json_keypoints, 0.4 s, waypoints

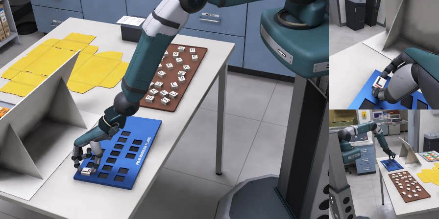R 744 93 27, 19 40 -90, 90 -43 0, 17, tips 16 26 124, 15 69 125, 6 45 62. Base. Camera 689 1049 937, -16 -78 -61, -97 23 -5
{"arm": {"points": [721.0, 44.6, 134.1, 727.5, 100.5, 26.6, 760.5, 84.8, 26.6], "thumb": [15.5, 25.6, 123.8], "index": [15.2, 69.2, 125.0], "middle": [6.3, 45.0, 62.3]}, "base": [0.0, 0.0, 0.000]}

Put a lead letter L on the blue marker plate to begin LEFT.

{"arm": {"points": [721.1, 44.7, 142.0, 726.7, 101.0, 34.4, 761.6, 84.4, 34.4], "thumb": [15.3, 23.3, 123.9], "index": [15.3, 69.5, 125.0], "middle": [6.3, 45.0, 62.2]}}
